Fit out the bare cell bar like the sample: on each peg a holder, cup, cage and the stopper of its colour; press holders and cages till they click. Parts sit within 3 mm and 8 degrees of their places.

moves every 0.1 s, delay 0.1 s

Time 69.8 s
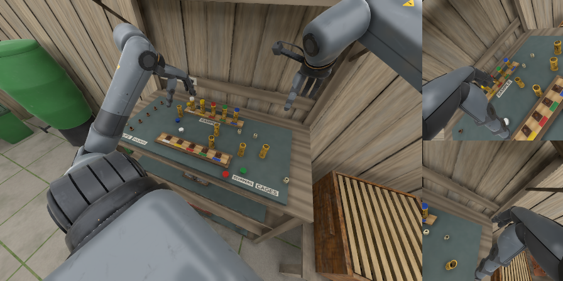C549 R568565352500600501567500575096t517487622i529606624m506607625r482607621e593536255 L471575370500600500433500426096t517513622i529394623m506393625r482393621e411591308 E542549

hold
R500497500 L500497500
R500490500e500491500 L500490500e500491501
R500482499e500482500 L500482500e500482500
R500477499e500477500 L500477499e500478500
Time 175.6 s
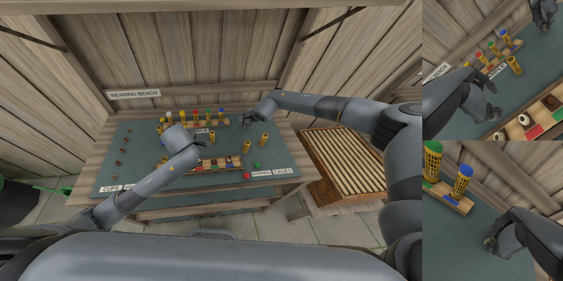C553 R546641380499600500497500600008t517535623i525560624m506560624r487540561e598553295 L477628337501600500502500400018t517478624i526430625m506456575r487459567e414614260 E503553

R469484464500493500500 L447499507
R466489460499493500500t501508498i500495499m500496498r500501498 L448499507
R465493458499493500500t501509498 L448501506
R464494458500493500500 L448501506
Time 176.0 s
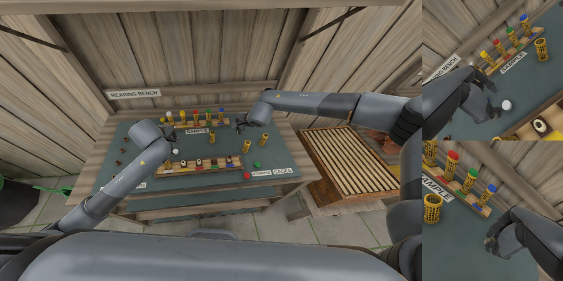C553 R532635364499600500486500599008t517535623i525559625m506559624r487541558e601546293 L454628341501600499502499400018t517478624i526430625m506456575r487459567e402609251 E503553

R464496458500492500500t500506499i500496499m500497499r500501499 L448501506500501500500
R464497458499492500500t500506498 L448502505
R464498458499493500500r500501499 L447502505
R464499458500493500500m500497498 L447502505e486485484
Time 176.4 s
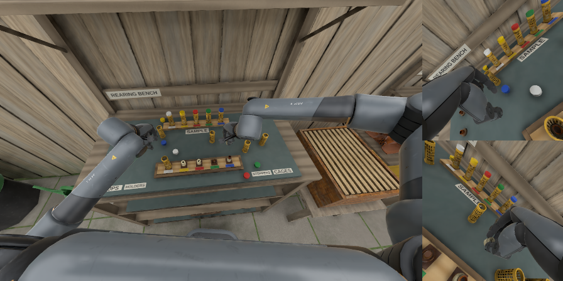C553 R517633346499600499475500597008t517535624i525559625m506559625r487542557e600545294 L431629343501600499501499400018t517478624i526430625m506456575r487459567e394604241 E503553

R469500463500494500500 L448504504e487485486
R474500469499495500500 L448505504
R480501476499496500500 L448505504
R486500484500496500500 L450506503
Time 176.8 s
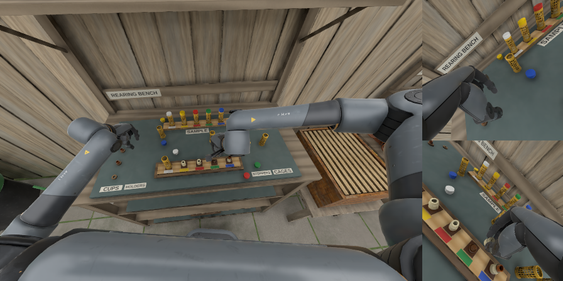C553 R504633331499600499467500594008t516535623i525559625m506560624r486542557e595547298 L408631345501600499501499400018t517478624i526430625m506456575r487459567e388598236 E503553

R493500491 L456507503
L464509502
L474510502
L483510501
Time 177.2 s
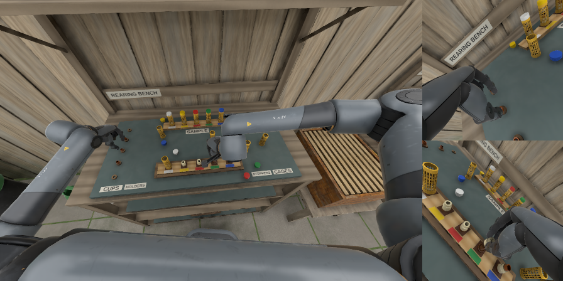C553 R502633328499600499465500594008t516535623i525559625m506560624r486542557e593548299 L391634347501600499501499400018t517478624i526430625m506456575r487459567e386595234 E503553

L492506500
R500500500 L498502500
hold
hold
R501501499501500500500 L501509500t500497500i500504500
